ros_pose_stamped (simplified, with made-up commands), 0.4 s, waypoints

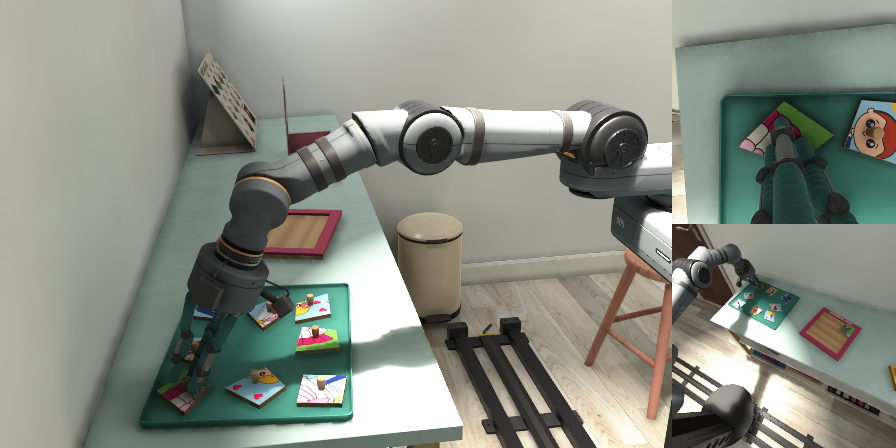R 856 97 34, 44 4 -90, 55 -80 24, 22. Base. Camera 692 965 614, -7 -92 -38, -99 9 -5
pose: {position: {x: 0.8556, y: 0.0970, z: 0.0338}, orientation: {x: 0.923, y: 0.309, z: 0.221, w: 0.055}}
gripper: {position: 0.0222}
base: {forward: 0.0000, left: 0.0000, turn_left: 0.000}

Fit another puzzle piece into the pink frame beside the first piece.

pose: {position: {x: 0.8556, y: 0.0968, z: 0.0313}, orientation: {x: 0.923, y: 0.309, z: 0.222, w: 0.055}}
gripper: {position: 0.0002}
base: {forward: 0.0000, left: -0.0001, turn_left: 0.000}
